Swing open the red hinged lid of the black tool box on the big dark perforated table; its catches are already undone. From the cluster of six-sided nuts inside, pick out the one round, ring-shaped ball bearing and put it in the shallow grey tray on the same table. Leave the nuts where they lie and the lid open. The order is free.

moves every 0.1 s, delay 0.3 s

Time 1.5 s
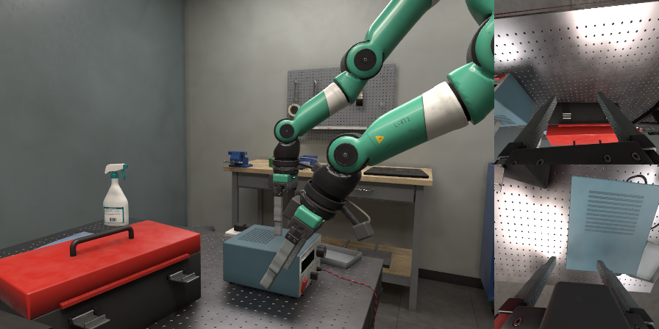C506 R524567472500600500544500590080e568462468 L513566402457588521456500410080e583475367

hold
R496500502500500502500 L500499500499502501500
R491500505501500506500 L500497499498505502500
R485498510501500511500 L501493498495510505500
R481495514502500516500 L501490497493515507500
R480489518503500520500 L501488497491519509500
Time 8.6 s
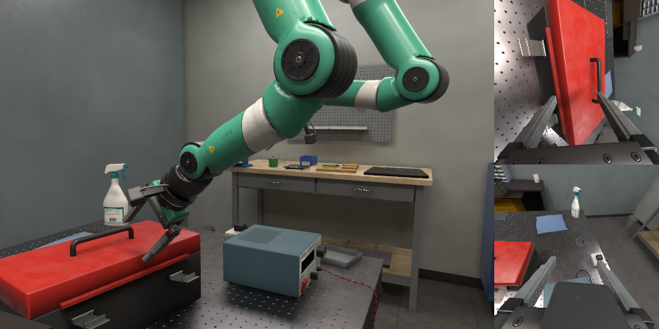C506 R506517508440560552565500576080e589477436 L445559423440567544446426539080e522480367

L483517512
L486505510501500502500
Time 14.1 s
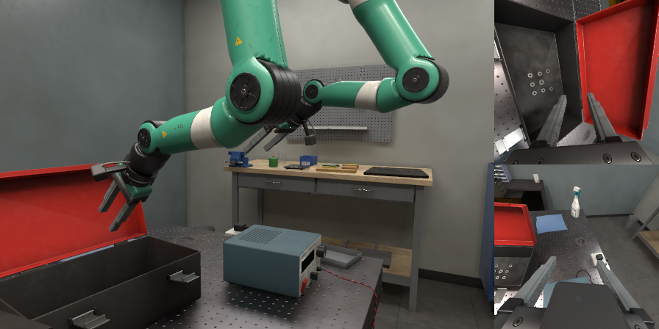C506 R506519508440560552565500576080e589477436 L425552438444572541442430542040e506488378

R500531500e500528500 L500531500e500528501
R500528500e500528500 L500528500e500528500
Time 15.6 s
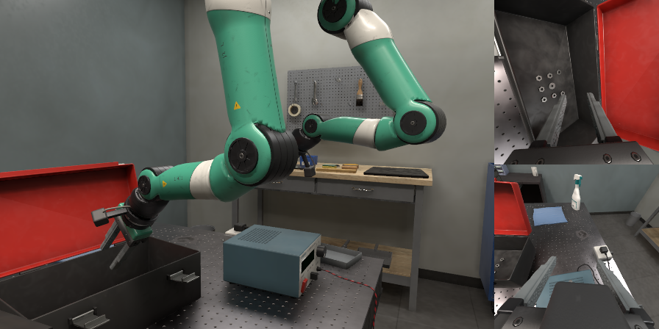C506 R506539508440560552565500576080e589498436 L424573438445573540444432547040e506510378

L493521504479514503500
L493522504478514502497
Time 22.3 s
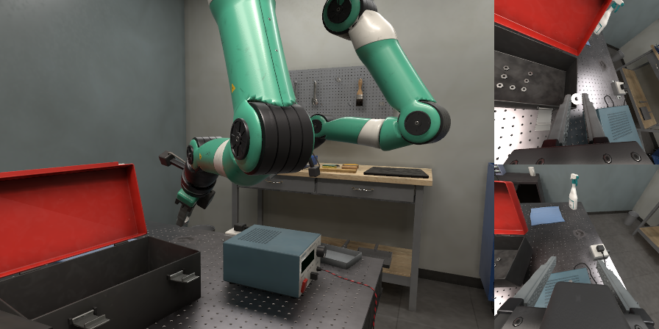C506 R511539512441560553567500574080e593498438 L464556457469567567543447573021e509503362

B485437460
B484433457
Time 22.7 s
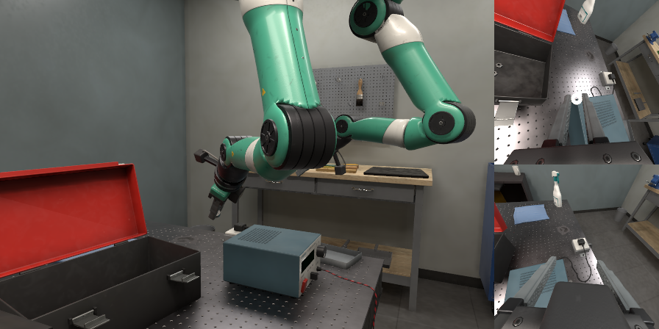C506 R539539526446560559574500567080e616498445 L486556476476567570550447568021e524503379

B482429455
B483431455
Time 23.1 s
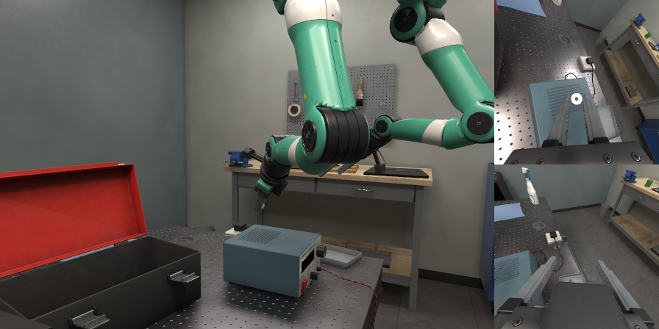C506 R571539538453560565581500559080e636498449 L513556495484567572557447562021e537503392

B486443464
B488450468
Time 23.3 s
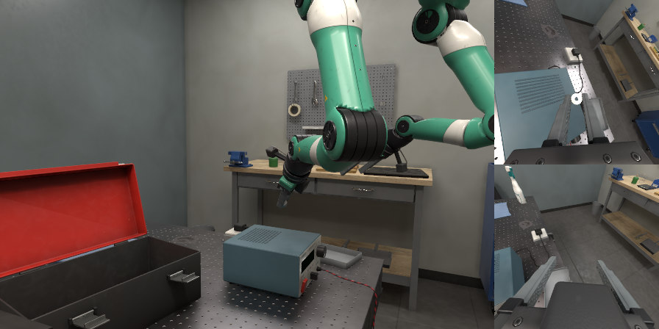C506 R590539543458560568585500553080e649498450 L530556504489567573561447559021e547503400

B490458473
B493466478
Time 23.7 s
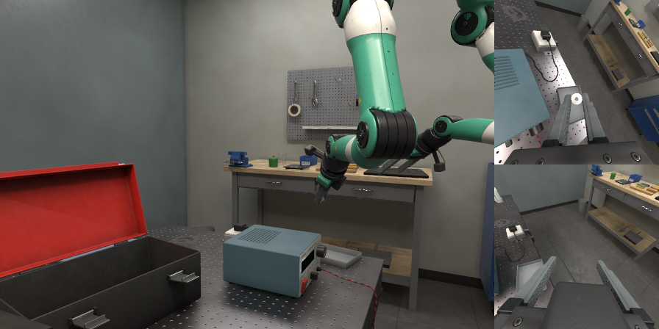C506 R622539550465560572590500544080e671498451 L558556517496567574567447552021e564503411

hold
hold
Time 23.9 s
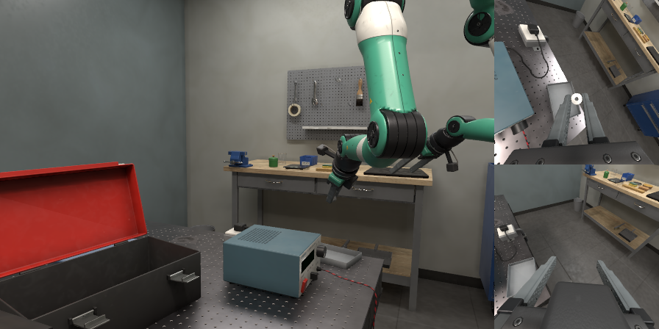C506 R632539551467560573591500541080e677498450 L567556520499567574569447550021e569503414

hold
hold
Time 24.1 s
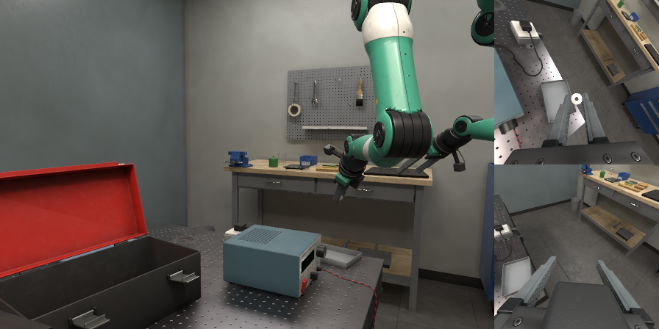C506 R637539551469560573592500540080e681498450 L571556522500567574569447548021e572503416

hold
L500510504497499501500
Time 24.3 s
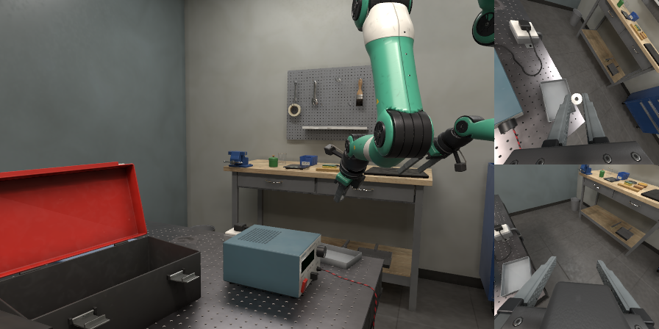C506 R637539551469560573592500539080e681498450 L571556522500567574569447548021e572503416

L499522509494498503500
L498538516490496506500
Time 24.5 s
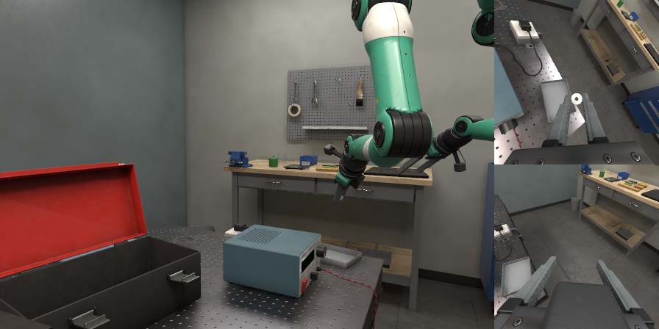C506 R637539551469560573592500540080e680498450 L571556522500567574569447548021e572503416

L497550521487495508500
L497559523485494509500
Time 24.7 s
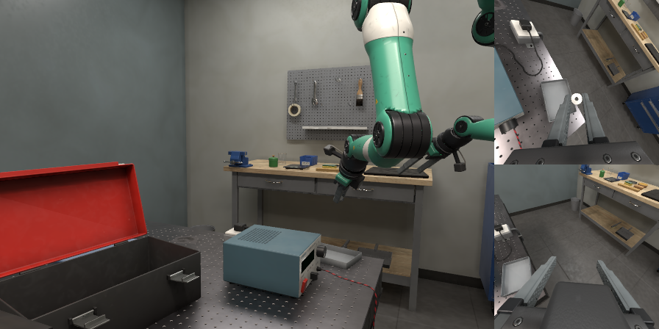C506 R637539551469560573592500539080e681498450 L571557522499568573569448549021e572504416

L497563524483493509500
L498565521482492510500
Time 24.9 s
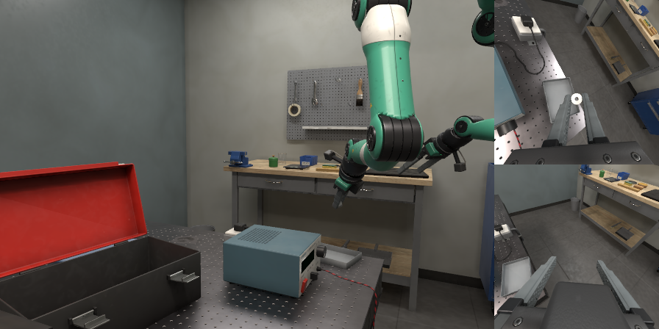C506 R637539551469560573592500539080e681498450 L571563525496572569570453553021e570506420

L499564518481491511500
L500560513481492511500
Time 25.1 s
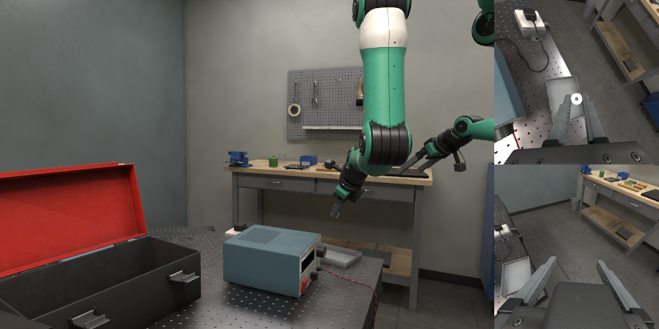C506 R637539551469560573592500539080e681498450 L570573529490577563570460559021e569509429

L500555508480493510500
L500544503480495507500
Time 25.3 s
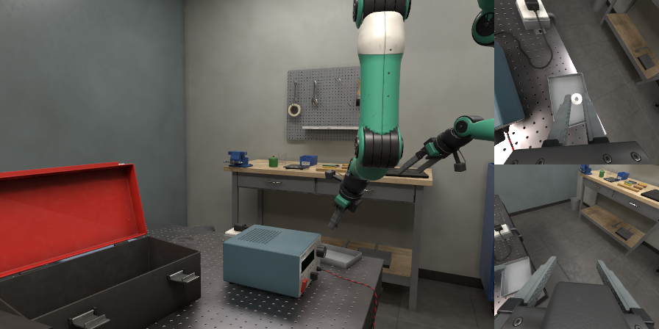C506 R637539551469560573592500539080e681498450 L570583532483582555569470566021e570511439

L500534500481497504500
L500526499486499501500
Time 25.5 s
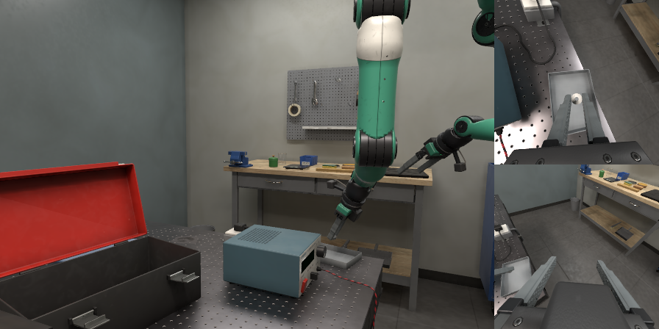C506 R637539551469560573592500539080e681498450 L570593535476586545568482571021e572512451

L500521498491500500500
L500515499
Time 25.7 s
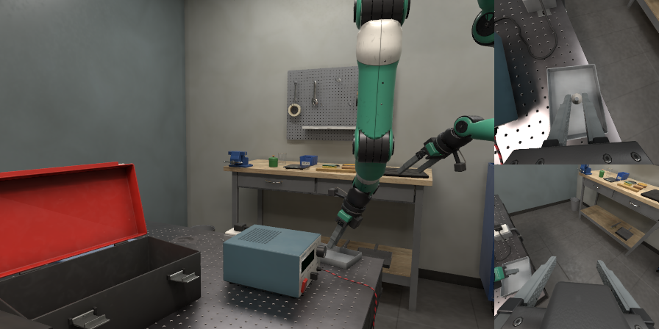C506 R637539551469560573592500539080e681498450 L570600535471589535566492575021e575511463

hold
hold
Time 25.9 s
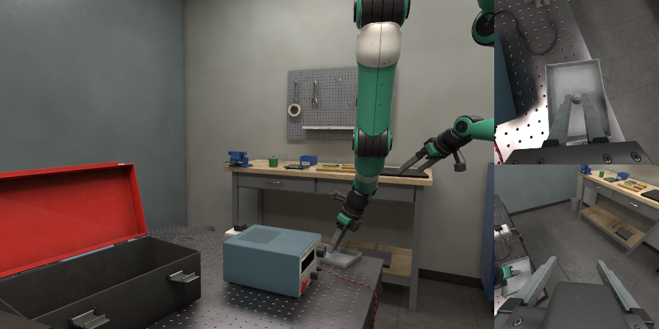C506 R637539551469560573592500539080e681498450 L570604535470591528566498575021e577509471

hold
hold
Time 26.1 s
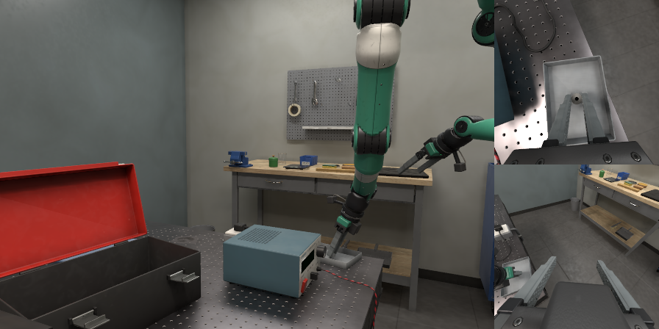C506 R637539551469560573592500539080e681498450 L570606535470592526566500575021e578507476

hold
L500501500500500500516
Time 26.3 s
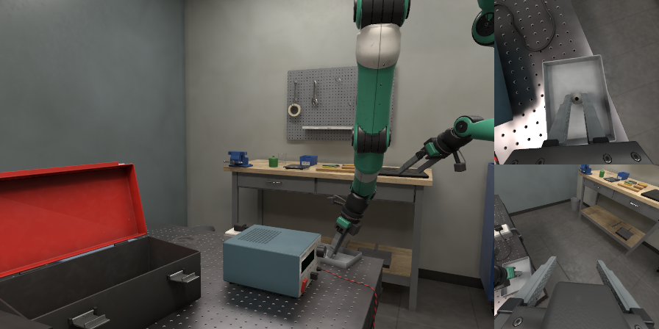C506 R637539551469560573592500539080e681498450 L570607535470592526566500575021e578507477

hold
L500500500
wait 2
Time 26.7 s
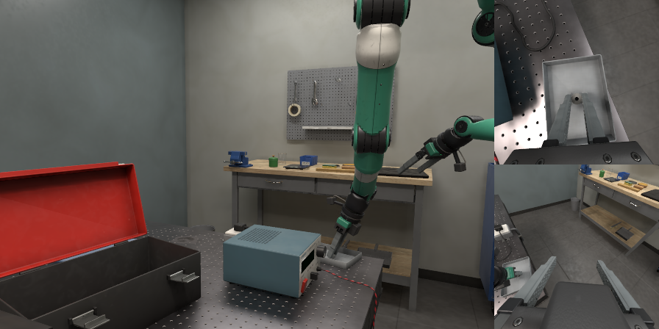C506 R637539551469560573592500539080e681498450 L570607535470592526566500575026e578507478

hold
L500495500502500500500
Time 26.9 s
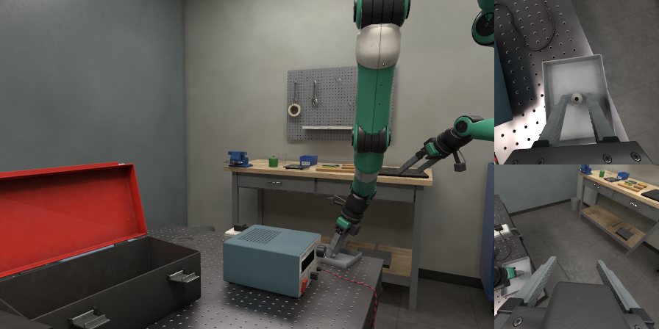C506 R637539551469560573592500539080e681498450 L570607535470592526566500575037e578507478

L500486500505500500500
L500476499510501499500
L500467498515502498500
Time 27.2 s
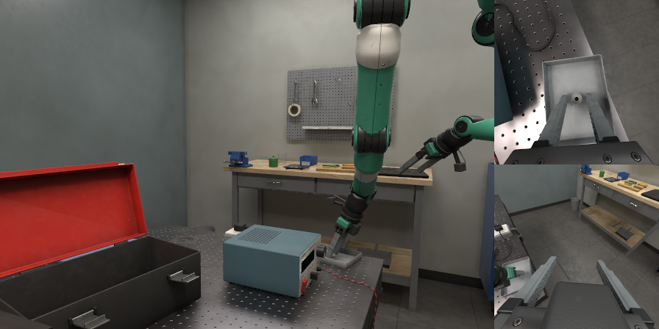C506 R637539551469560573592500539080e681498450 L570607535470592526566500575037e578507477

L499460495518505496503
L499453491519509493500
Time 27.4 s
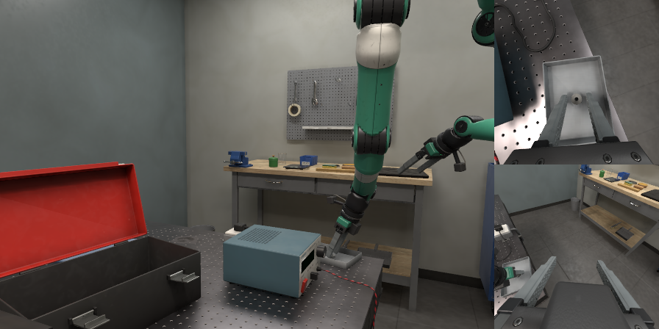C506 R637539551469560573592500540080e681498450 L570606535470592527566499575037e578508475

L499448488519512491520
L500443484520512490500
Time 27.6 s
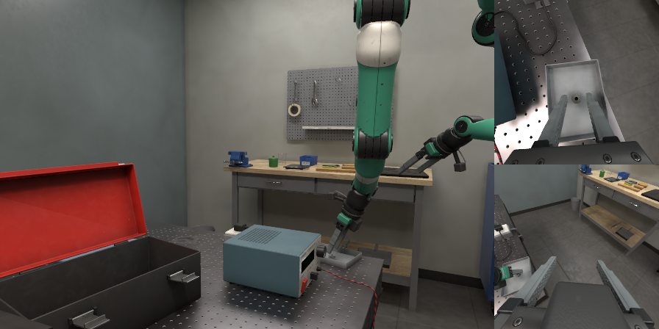C506 R637539551468560573592500540080e681498450 L570601535472590533566493575037e576510466

L500442483521511491522
L500442482521510492500
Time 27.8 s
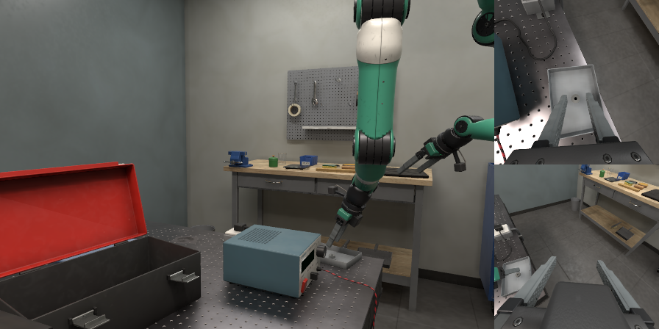C506 R637539551468560573592500540080e680498450 L570595534475587543569484571037e573512455

L499449483520508494509
L499458487516506495500
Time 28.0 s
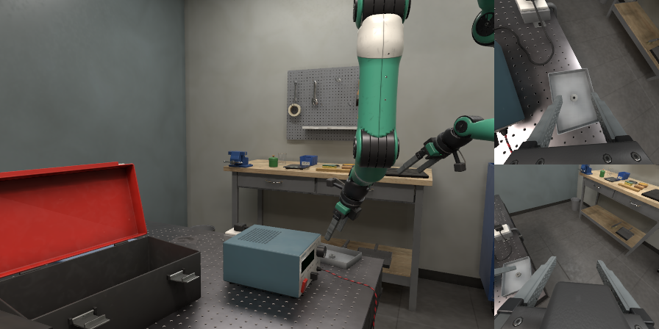C506 R637539551468560573592500540080e680498450 L570586532484583553572473564057e570511443

L499471491512504497500
hold
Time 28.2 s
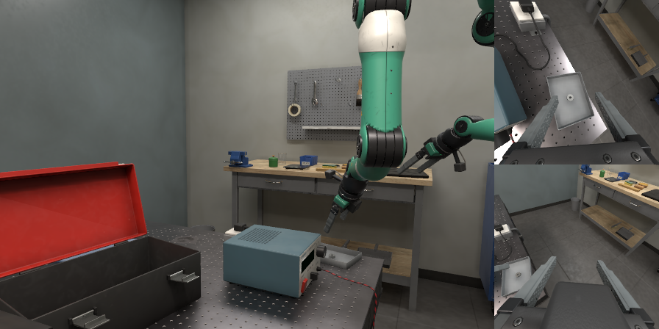C506 R637539551468560573592500540080e680498450 L570575528492576565574461554079e570508428

hold
hold
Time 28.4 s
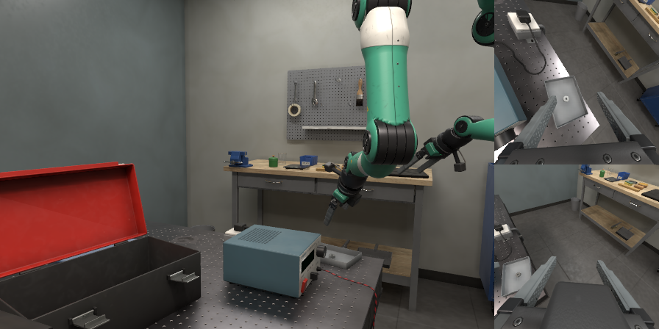C506 R637539551468560573592500540080e681498450 L570570526496571570575456549080e571507424

hold
hold
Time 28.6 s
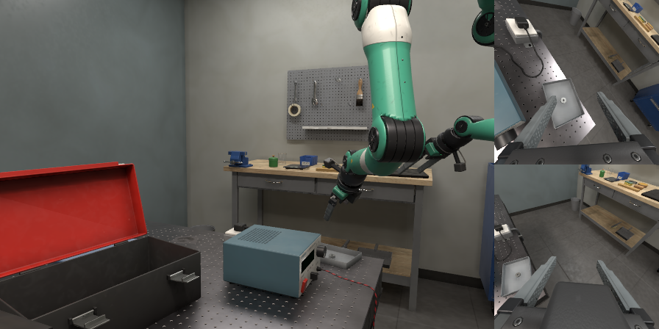C506 R637539551468560573592500540080e681498450 L570566525498568574575453546080e572506421

hold
hold
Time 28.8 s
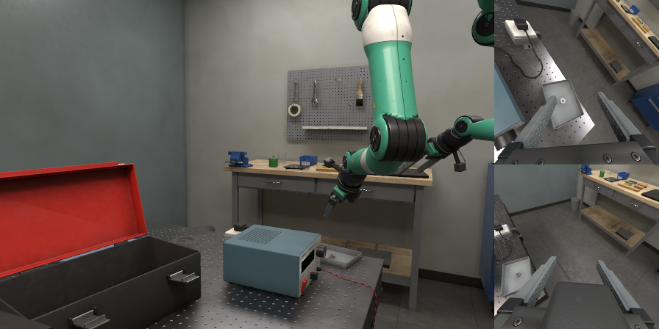C506 R637539551469560573592500539080e681498450 L570566525498567574575452545080e572506421

hold
hold
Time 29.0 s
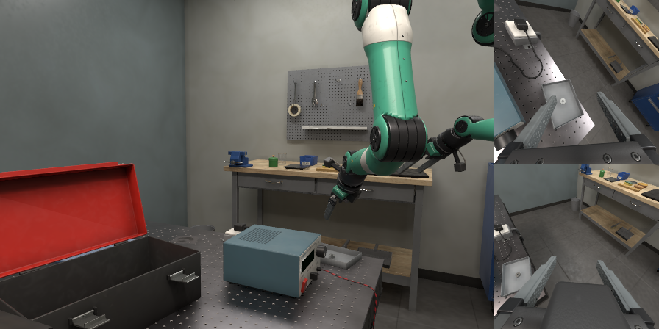C506 R637539551469560573592500539080e681498450 L570566525498567574575452545080e572506421

hold
hold
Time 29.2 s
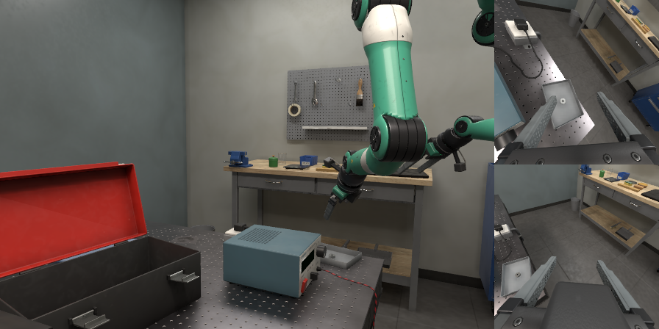C506 R637539551469560573592500539080e681498450 L570566525498567574575452545080e572506421

hold
hold
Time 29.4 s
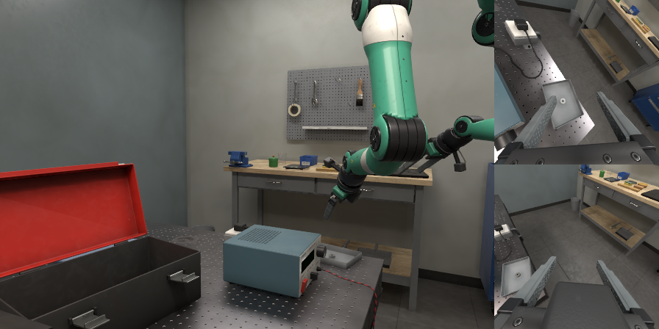C506 R637539551469560573592500539080e681498450 L570566525498567574575452545080e572506421

done
